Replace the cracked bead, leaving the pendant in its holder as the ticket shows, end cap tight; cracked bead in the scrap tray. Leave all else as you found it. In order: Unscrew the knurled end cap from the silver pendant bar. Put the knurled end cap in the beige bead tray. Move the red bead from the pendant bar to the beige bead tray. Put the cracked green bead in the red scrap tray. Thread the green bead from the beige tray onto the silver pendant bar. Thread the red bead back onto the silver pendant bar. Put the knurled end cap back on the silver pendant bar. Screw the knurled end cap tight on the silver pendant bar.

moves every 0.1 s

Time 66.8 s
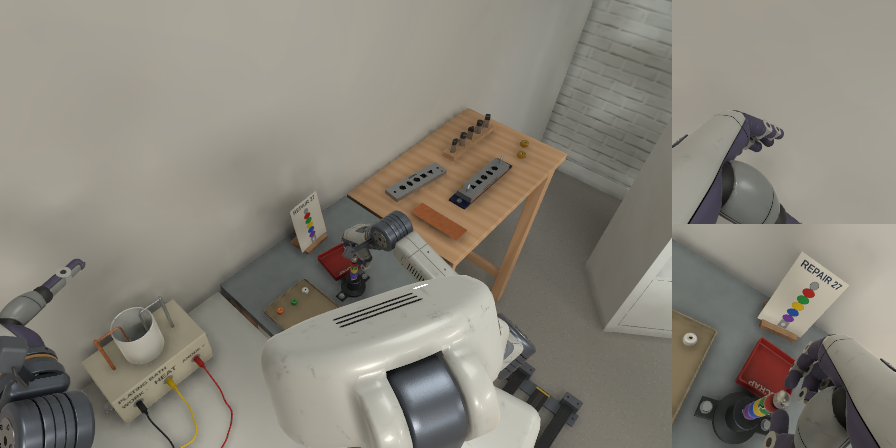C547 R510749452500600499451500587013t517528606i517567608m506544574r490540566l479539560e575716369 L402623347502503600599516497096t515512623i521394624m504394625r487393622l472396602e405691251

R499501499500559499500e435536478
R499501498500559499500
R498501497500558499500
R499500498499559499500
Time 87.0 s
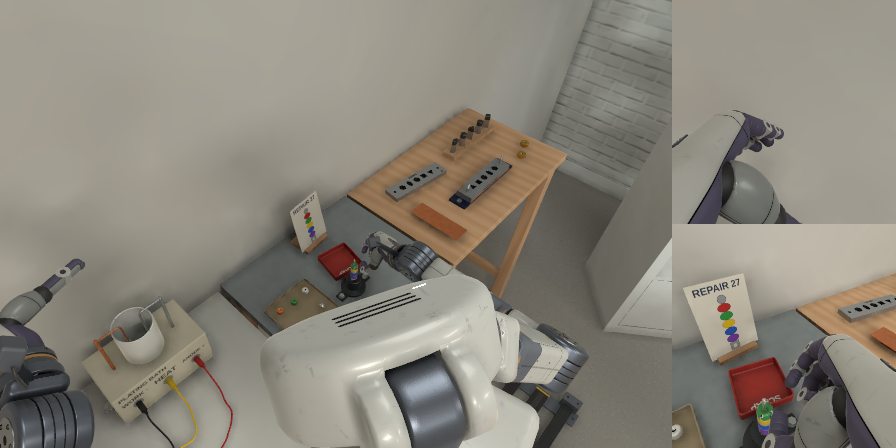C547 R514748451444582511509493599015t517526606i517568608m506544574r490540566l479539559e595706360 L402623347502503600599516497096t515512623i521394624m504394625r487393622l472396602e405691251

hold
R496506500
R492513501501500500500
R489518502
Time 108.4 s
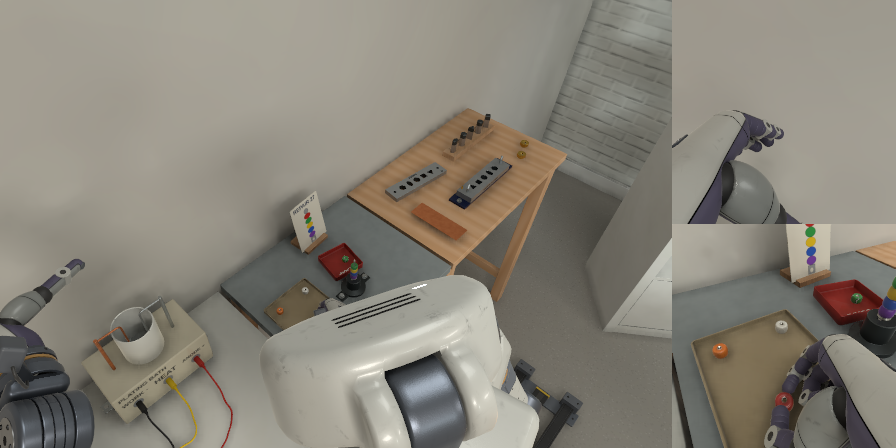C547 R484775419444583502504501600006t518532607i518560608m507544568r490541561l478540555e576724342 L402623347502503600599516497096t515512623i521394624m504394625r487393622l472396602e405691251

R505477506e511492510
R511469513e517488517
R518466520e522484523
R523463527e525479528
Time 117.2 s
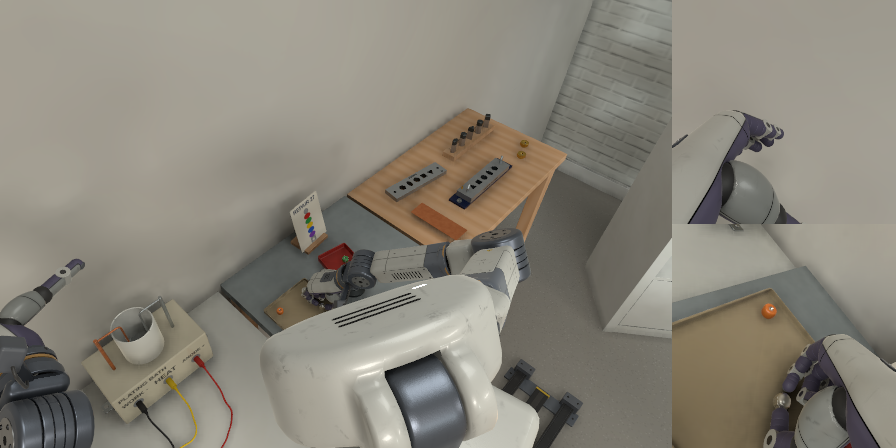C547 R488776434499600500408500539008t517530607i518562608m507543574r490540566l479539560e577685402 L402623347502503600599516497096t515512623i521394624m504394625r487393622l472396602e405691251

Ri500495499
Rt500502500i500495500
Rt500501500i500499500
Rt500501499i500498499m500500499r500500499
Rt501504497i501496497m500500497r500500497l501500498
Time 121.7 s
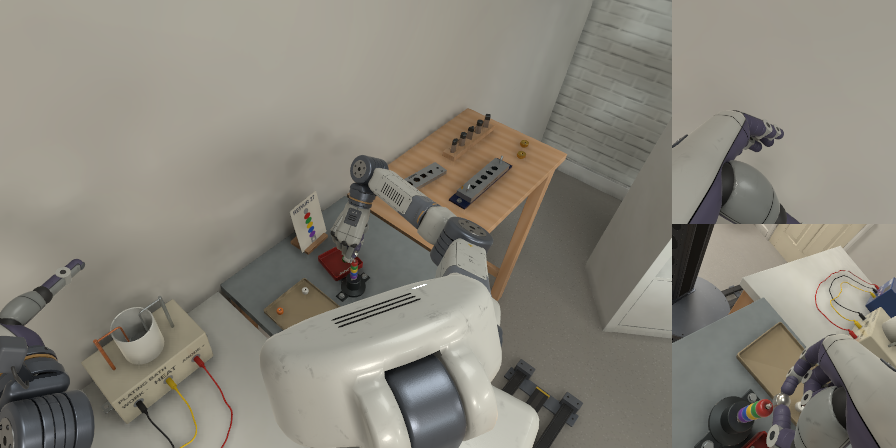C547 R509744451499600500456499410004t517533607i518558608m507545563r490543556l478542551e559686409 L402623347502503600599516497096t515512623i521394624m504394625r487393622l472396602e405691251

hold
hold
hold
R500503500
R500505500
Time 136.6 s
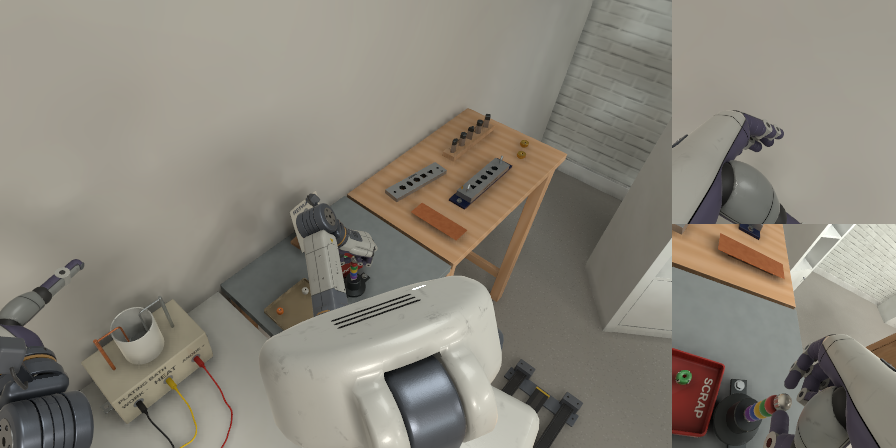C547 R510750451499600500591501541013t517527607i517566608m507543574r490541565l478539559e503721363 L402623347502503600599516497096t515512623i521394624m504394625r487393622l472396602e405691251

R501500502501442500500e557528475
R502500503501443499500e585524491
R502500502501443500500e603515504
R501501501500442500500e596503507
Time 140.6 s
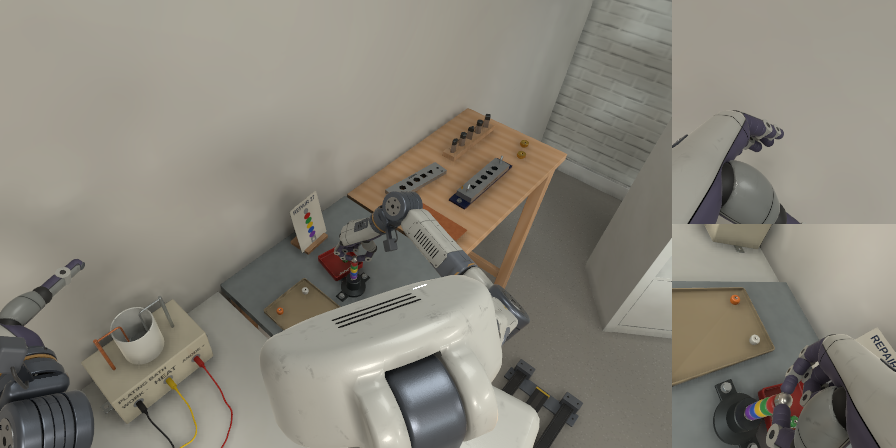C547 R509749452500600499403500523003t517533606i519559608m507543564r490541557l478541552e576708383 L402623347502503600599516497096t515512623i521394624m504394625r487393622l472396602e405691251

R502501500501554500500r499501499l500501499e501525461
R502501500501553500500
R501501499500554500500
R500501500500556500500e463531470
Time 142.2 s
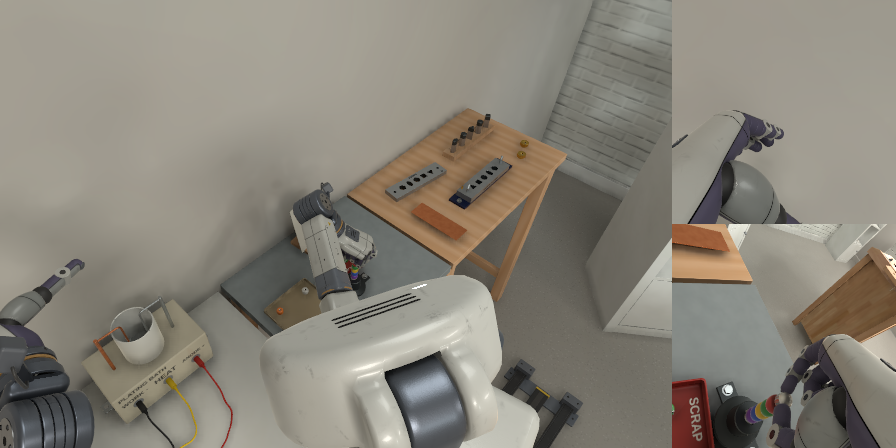C547 R511749451499600501598501480004t517533606i519559608m507544563r490542556l478542551e506717374 L402623347502503600599516497096t515512623i521394624m504394625r487393622l472396602e405691251

R496501498499536500500
hold
R500501499500503500500
R501500501500500500500
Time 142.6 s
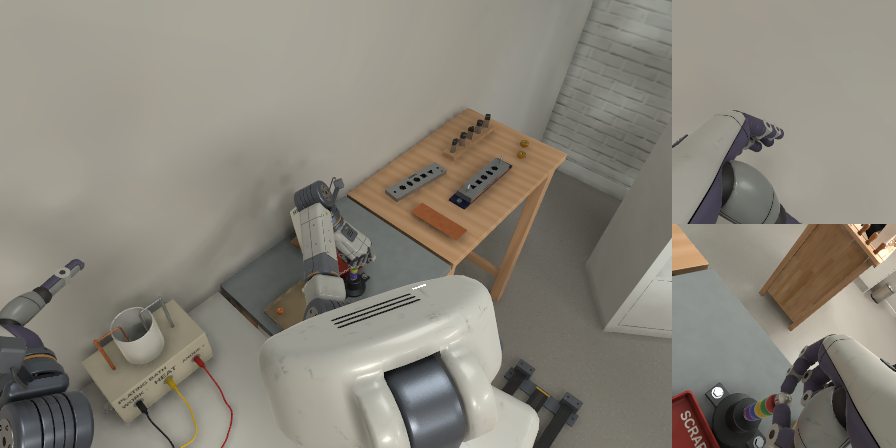C547 R510749450499600500591501458004t518533606i519559608m507544563r490542556l478542551e497709379 L402623347502503600599516497096t515512623i521394624m504394625r487393622l472396602e405691251

hold
hold
hold
Rt502505497m500501499r500501499
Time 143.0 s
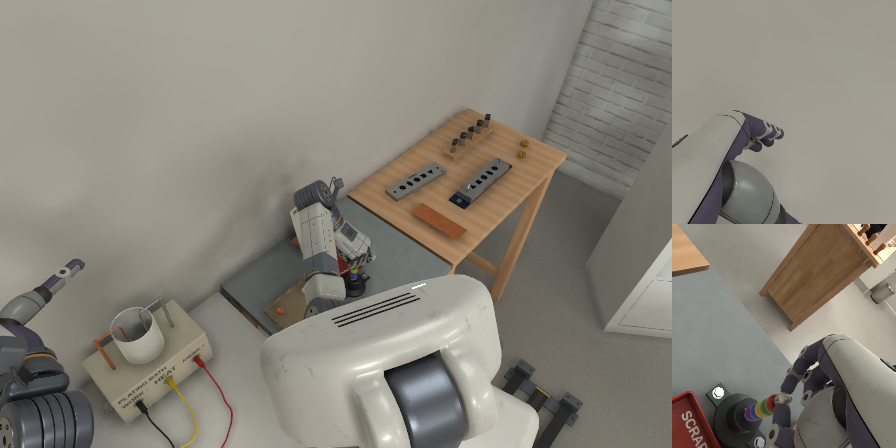C547 R510749450500600500591500459004t518533606i519559608m507544563r490542556l478542551e497709379 L401623347502503600599516497096t515512623i521394624m504394625r487393622l472396602e405691251

R500501500
Rt501503499i500496498e496497499
Rt499500500i500499500m500499501r500499500
Rt499498500i500502500e494497499
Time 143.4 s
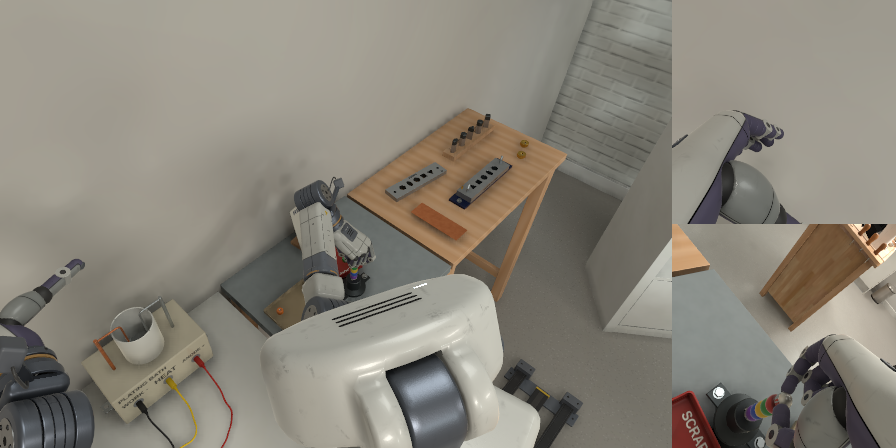C547 R510749450500600500591501459005t518533606i518560608m507545563r490542556l478542551e496708379 L402623347502503600599516497096t515512623i521394624m504394625r487393622l472396602e405691251

Rt500496500i500504500
Rt500494500i500507500m500499503r500499502l500499501
Ri499506500m500500506r500499503l501497503
Rt500499500i499503500m500500506r500499507l501498505
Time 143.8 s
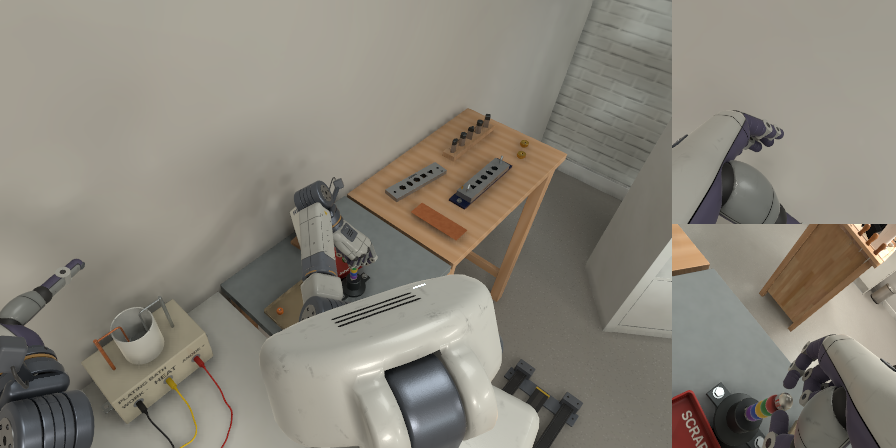C547 R510750450500600500591500459014t517527606i518567608m507544568r490541558l478540553e495708378 L402623347502503600599516497096t515512623i521394624m504394625r487393622l472396602e405691251

Rm500500506l500499503
Rm500500505l500500502
Rr500500502l500500502e496498499
R500500500500488500500r500500502
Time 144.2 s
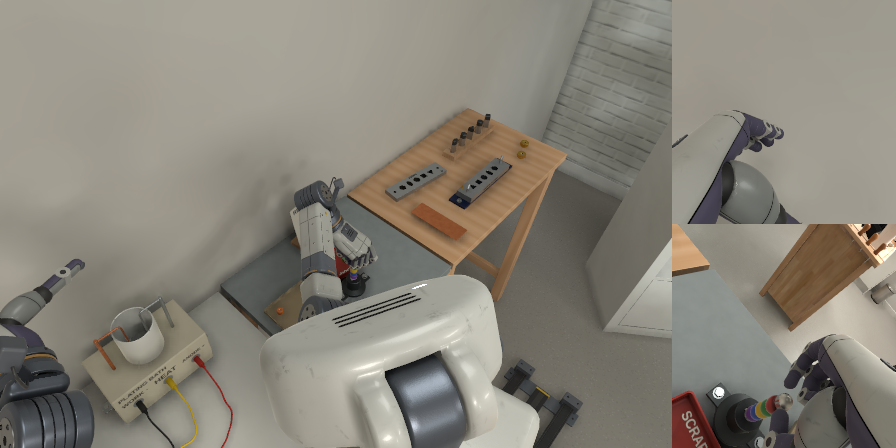C547 R510750450499600500591501459013t518528606i518567608m507544574r490540564l478539557e494708378 L402623347502503600599516497096t515512623i521394624m504394625r487393622l472396602e405691251

R501500500500468500500r500500502l501500502
R502501499500451500500r500500502l501500502
R502500499500444500500e527536459
R501500500501443500500l500500501
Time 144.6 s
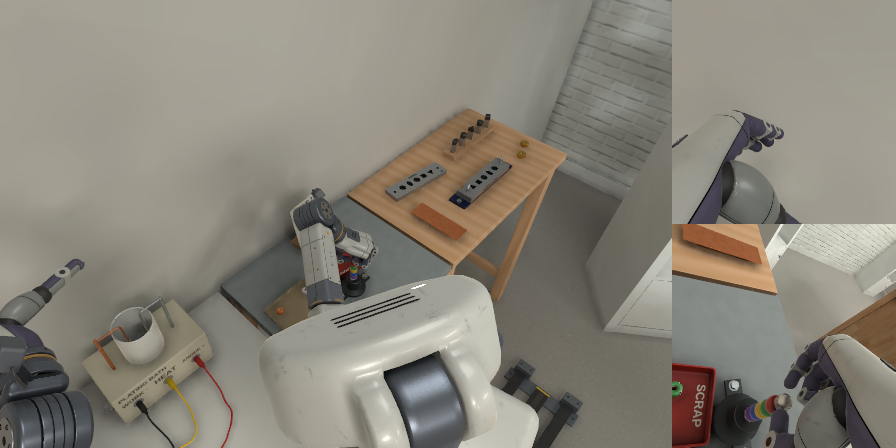C547 R510750450499600500597501522012t518528606i518567608m507544574r490540566l479539559e499718366 L401623347502503600599516497096t515512623i521394624m504394625r487393622l472396602e405691251

R501500501501442500500
R501500502501442500500e556528475
R501500503501443499500e586524491
R501500502500443500500e605515504
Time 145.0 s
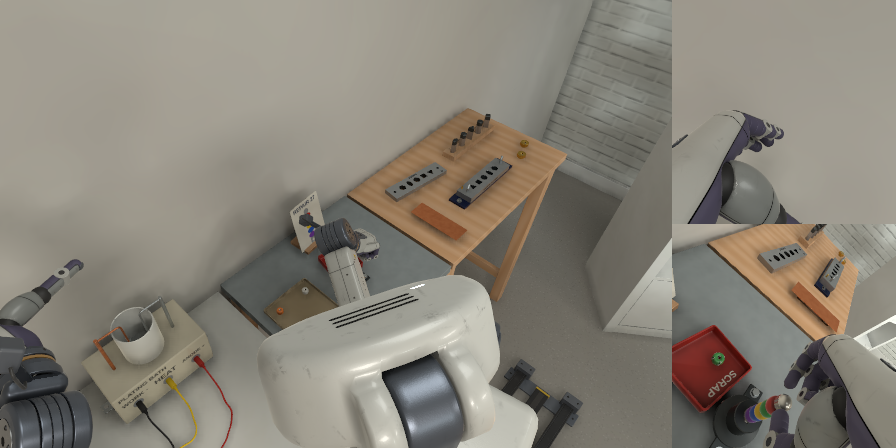C547 R510750451500600501553499585012t518528606i518567608m507544574r490540566l478539559e522729357 L401623347502503600599515497096t515512623i521394624m504394625r487393622l472396602e405691251

R501501501499443500500e594503507
R501501500499442501500
R500500501500442501500
R499499502500443501500
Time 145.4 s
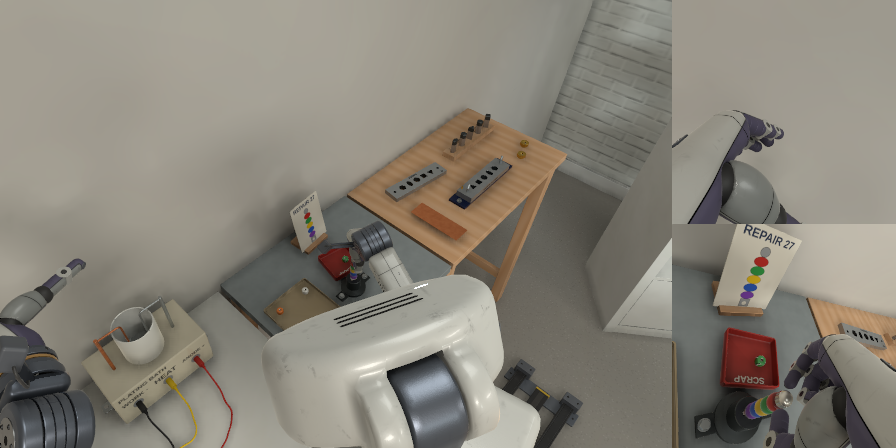C547 R510750451501600500487500599012t518528606i518567608m507544574r490540566l478539559e554728360 L402623347502503600599516497096t515512623i521394624m504394625r487393622l472396602e405691251

R499499503500443501500
R501500503500443501500
R501500503500443501500
R500499502499443501500e522468539
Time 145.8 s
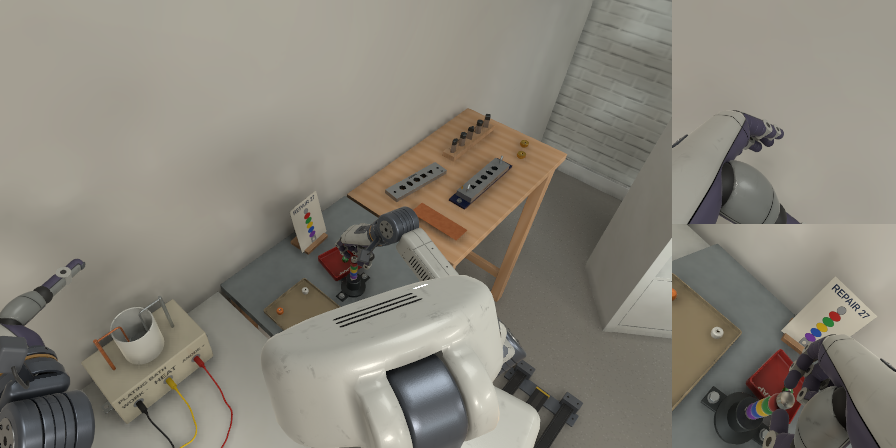C547 R510750451501600501416500554012t518528606i518567608m507544574r490540566l478539559e573717371 L402623347502503600599516497096t515512623i521394624m504394625r487393622l472396602e405691251

R499499502499443501500
R499498502499443501500
R500499502500443501500
R500498502500443501500
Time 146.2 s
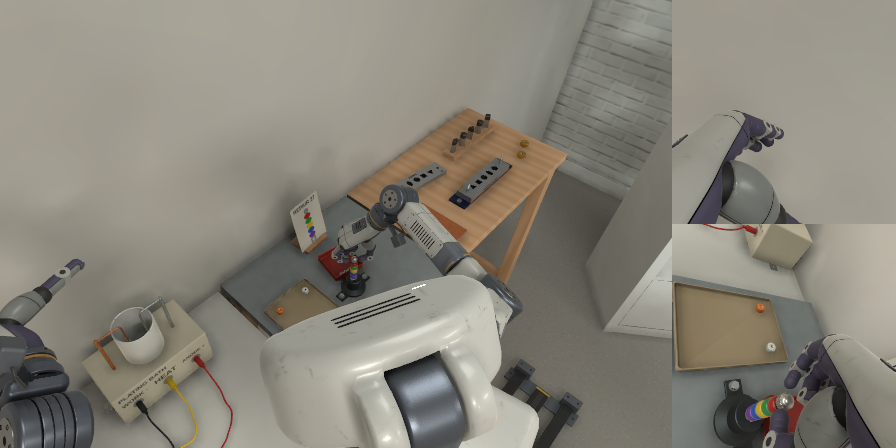C547 R509750451500600501402500479012t518528606i518567608m507544574r490540566l478539559e573705388 L401623347502503600599516497096t515512623i521394624m504394625r487393622l472396602e405691251

R500499501500443501500
R500498500500443500500
R500499499500443500500
R500498500500455500500
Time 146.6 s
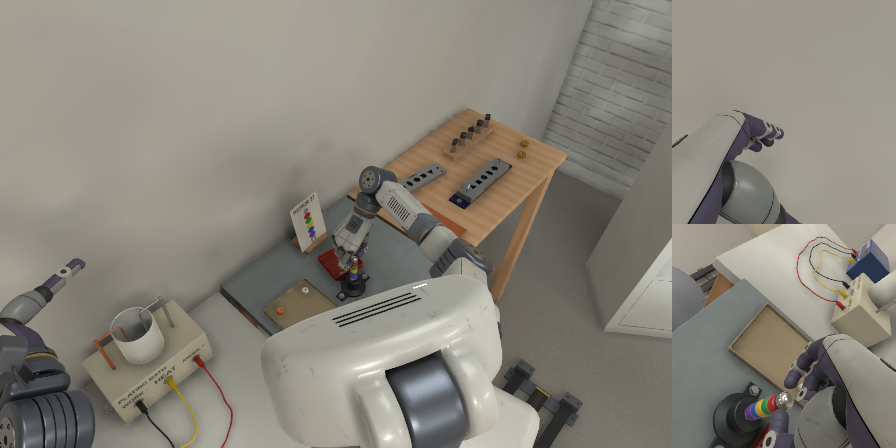C547 R509750451499600500444500417012t518528606i518567608m507544574r490540566l478539559e560696402 L402623347502503600599516497096t515512623i521394624m504394625r487393622l472396602e405691251

R500499500500475500500
hold
hold
hold
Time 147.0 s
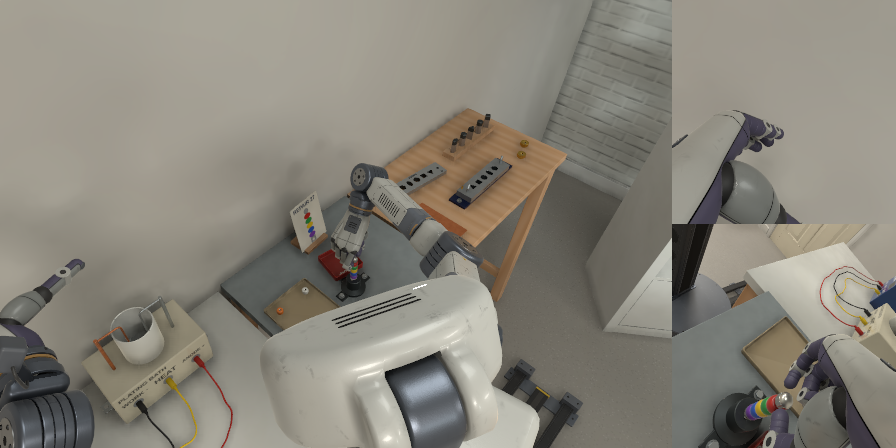C547 R509750451499600500455500411012t518528606i518567608m507544574r490540566l478539559e555694405 L402623347502503600599516497096t515512623i521394624m504394625r487393622l472396602e405691251

Rt500505500i500495500
hold
Ri501495500
Ri501495500
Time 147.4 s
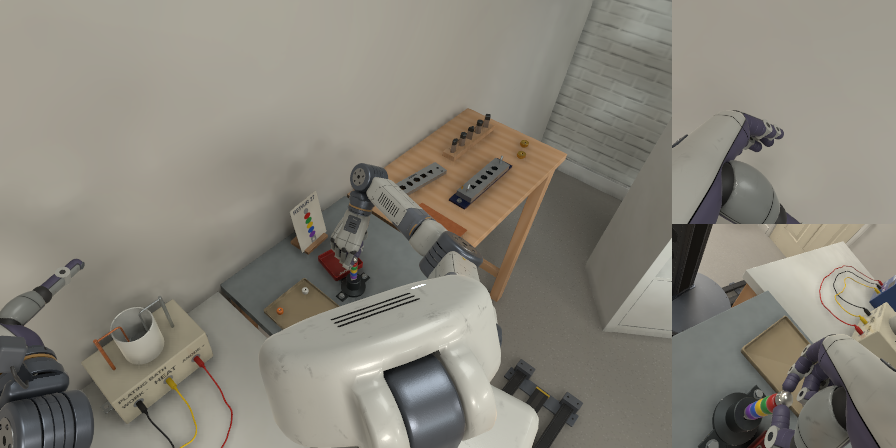C547 R509750451499600500455500411006t518532606i518562608m507544574r490540566l478539559e555694405 L401623347502503600599516497096t515512623i521394624m504394625r487393622l472396602e405691251

Rt500499500i501495500
Rt500499499i500498498
Rt500503498i500497497m500500498r500500497l500500498
Rt501506497i501496497m500500497l501500497
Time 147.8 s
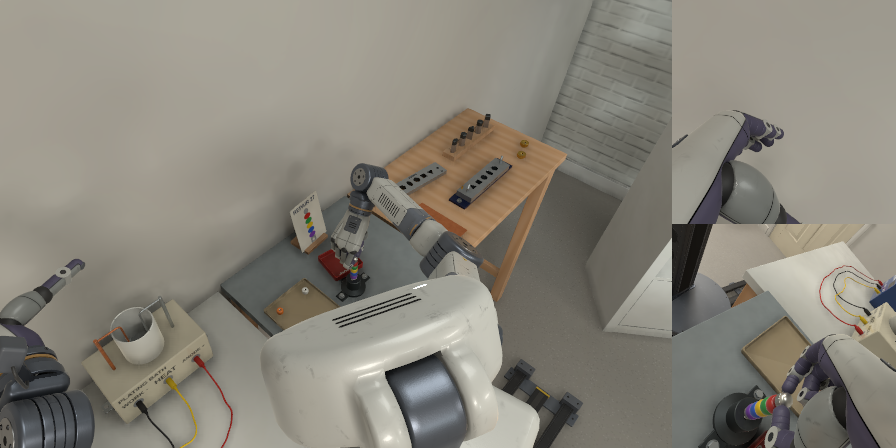C547 R509750451499600500455500411005t518532606i518559607m507544573r490540565l478539558e555694405 L402623347502503600599516497096t515512623i521394624m504394625r487393622l472396602e405691251

R500500500500503500500m500500497r500500497
R500500501500522500500t501506498i501493498m500500497r500500497l501501497
R501500501500542500500m500500497r500500497e530515479
R502500501499555500500t500506498m500500497r500500497l500500498
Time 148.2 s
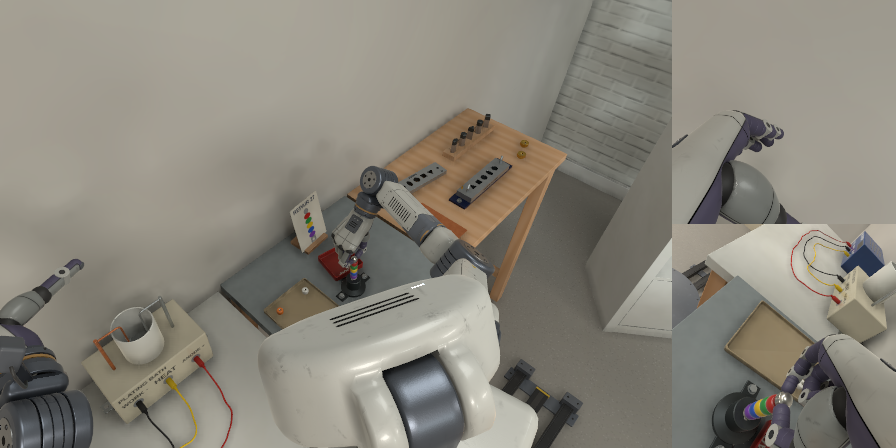C547 R509750451500600500426500432004t518533606i518559608m507544569r490540561l479540555e560696402 L401623347502503600599516497096t515512623i521394624m504394625r487393622l472396602e405691251

R502500501499559500500i501493497m500500497r500500497l500500498
R501500501500559500500
R501500501500558500500m500500497r500501497l500501498
R501500501501557500500e520526456
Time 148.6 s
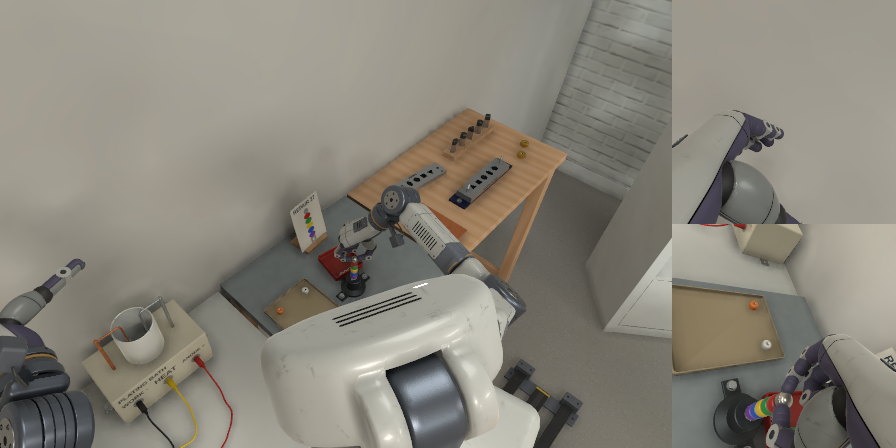C547 R509750452500600499400500505004t517533606i518559608m507544565r490541558l479540552e574705387 L402623347502503600599516497096t515512623i521394624m504394625r487393622l472396602e405691251

R502500500500555500500
R501500500500553501500t501506497m500501498r500501499l500501499
R501500500500552501500e490526465
R500501500500554500500
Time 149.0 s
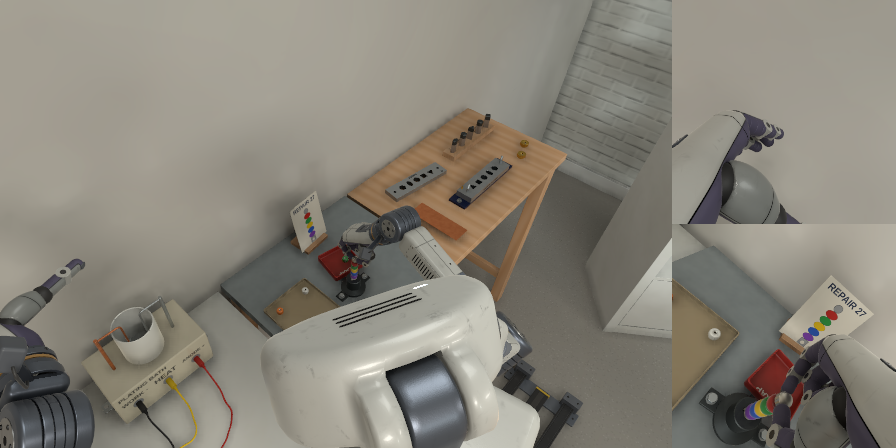C547 R510750452499600500428499570004t518533606i518559608m507545563r490542556l478542551e576715372 L402623347502503600599516497096t515512623i521394624m504394625r487393622l472396602e405691251

R500500499500556499500r499502499e461532470
R500500499500557499500
R500500498500559500500
R499500498499559500500
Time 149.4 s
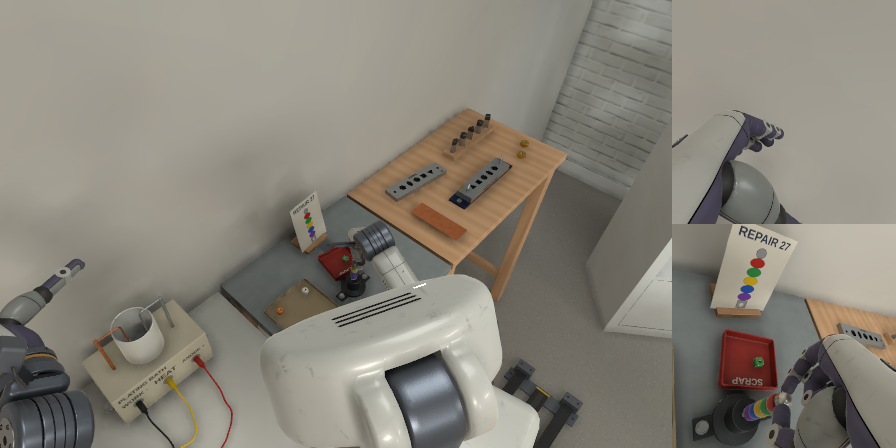C547 R511750451499600501498499600004t518533606i518559608m507545563r490543556l478542551e559726361 L402623347502503600599516497096t515512623i521394624m504394625r487393622l472396602e405691251

R499500498499559499500
R498500499499559499500
R498500498499559499500e435497512
R497500498499558499500
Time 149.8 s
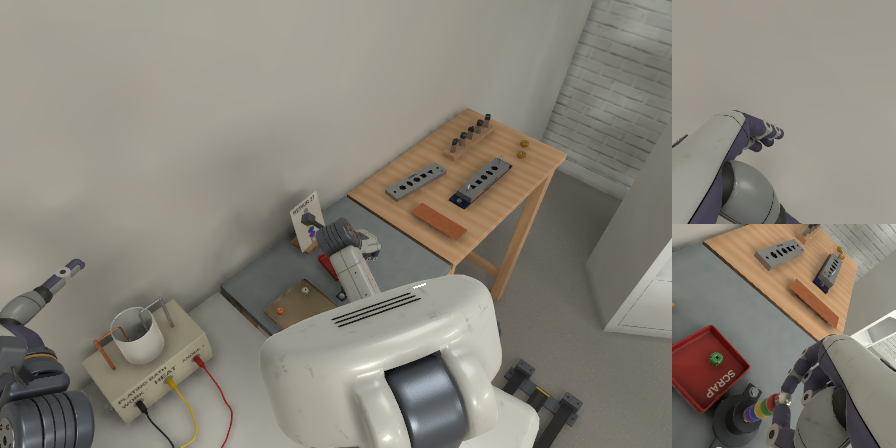C547 R511750451499600501570500571004t518533606i518559608m507545563r490543556l478542551e533729361 L401623347502503600599516497096t515512623i521394624m504394625r487393622l472396602e405691251

R497500498498558499500
R497500499498559500500
R497500499499559500500
R498499500499559500500e445462532
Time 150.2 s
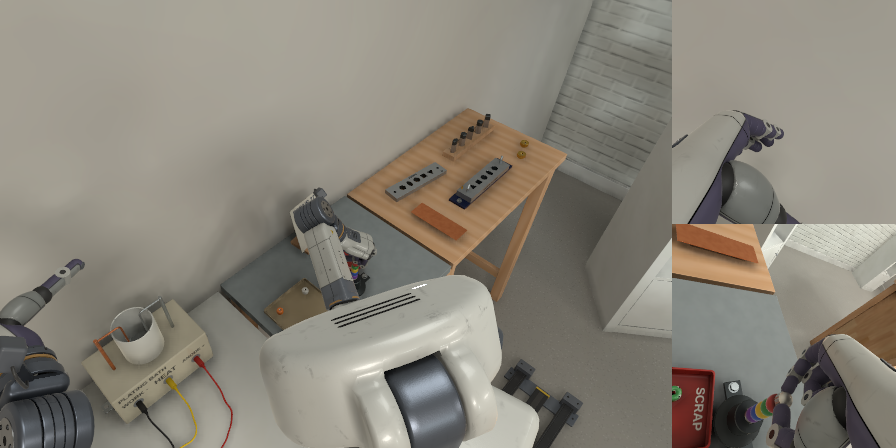C547 R511750451499600501600501510004t518533606i518559608m507545563r490543556l478542551e511721371 L402623347502503600599516497096t515512623i521394624m504394625r487393622l472396602e405691251

R497499500498555500500e444455530
R496500499498536500500
Re483483509
hold
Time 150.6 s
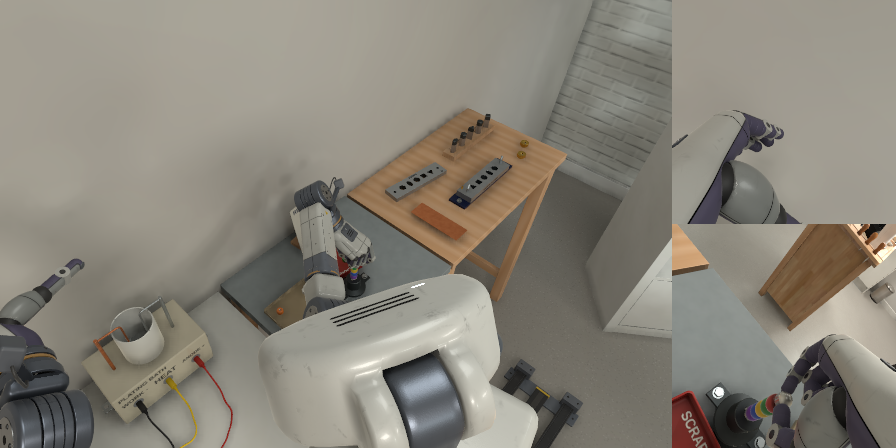C547 R510750450500600500591500458004t518533606i518559608m507545563r490543556l478542551e496709379 L401623347502503600599515497096t515512623i521394624m504394625r487393622l472396602e405691251

hold
hold
hold
Rt501503498i501496498
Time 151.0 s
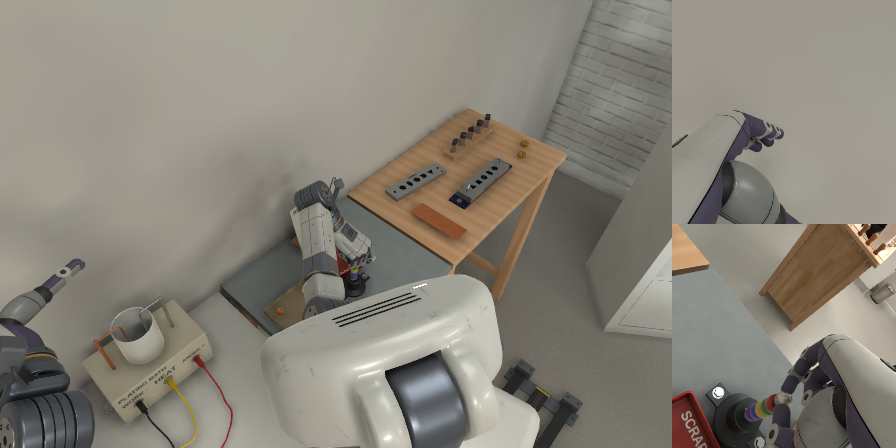C547 R510750450499600500591500459004t518533606i518559608m507545563r490543556l478542551e496708379 L402623347502503600599516497096t515512623i521394624m504394625r487393622l472396602e405691251

Rt499500500i500499500
Rt500498501i500502500e496498499
Rt500495500i500504500
Rt500494499i499507499m500499503r500499502l500499501
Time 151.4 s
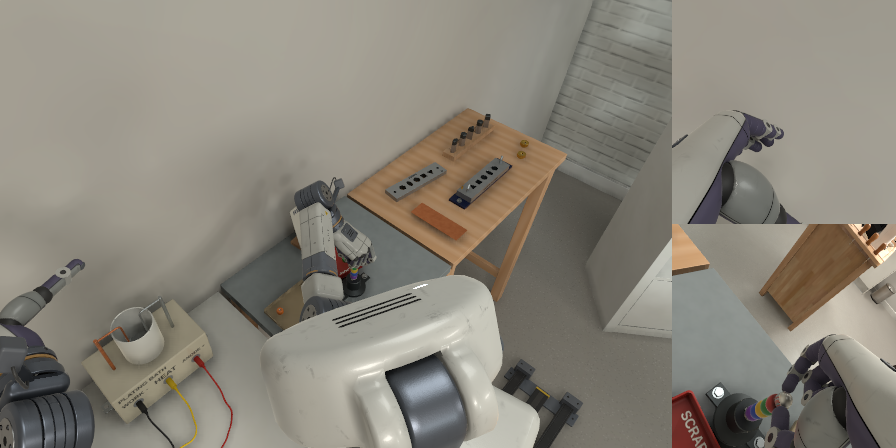C547 R510750450499600500591501459009t518530606i518562608m507545563r490543556l478542551e495708379 L402623347502503600599516497096t515512623i521394624m504394625r487393622l472396602e405691251

Rm500499507r501496503l501497503
Rt500499500i500503499m500498507r500499505l500499504
Rm499500506r500499503l500499503
Ri500499500m499500505r500501505l500500502
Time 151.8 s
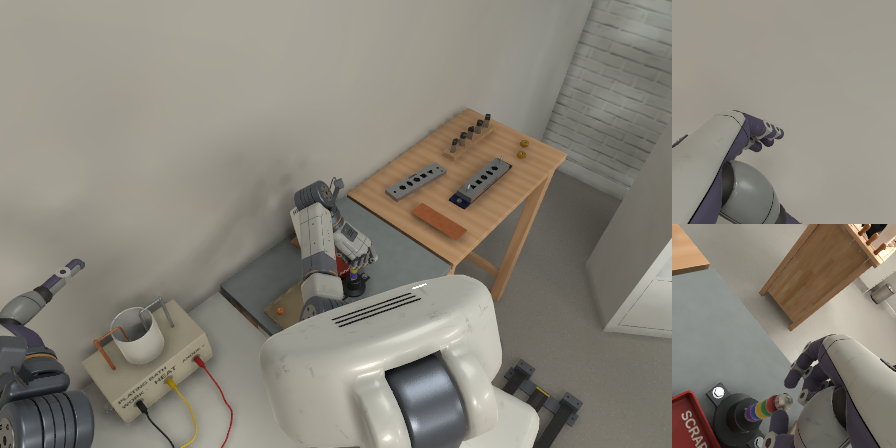C547 R510750450499600500591501459013t518527606i518567607m506543571r490541561l478540555e495708379 L402623347502503600599516497096t515512623i521394624m504394625r487393622l472396602e405691251

Rl500501503e496497499
R500500500500488500500m500500502r500501503l501501503
R500501500500468500500r500500502l501500502
R501501500501451500500
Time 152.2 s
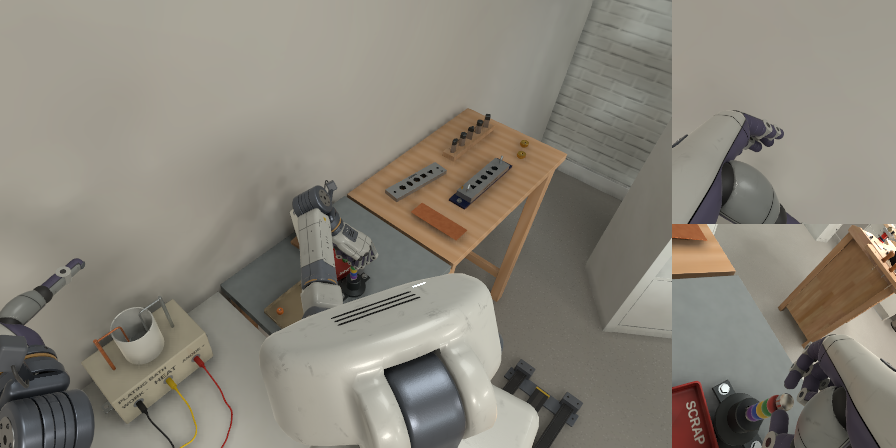C547 R510750451499600500599501484012t518528606i517566608m506543574r490541565l479540558e495710374 L401623347502503600599516497096t515512623i521394624m504394625r487393622l472396602e405691251

R502500500501444500500r500499501l500499501e526536459
R502499500501443500500r500499501
R501500500500442499500e540531466
R501500502501443499500l500500501e557528476
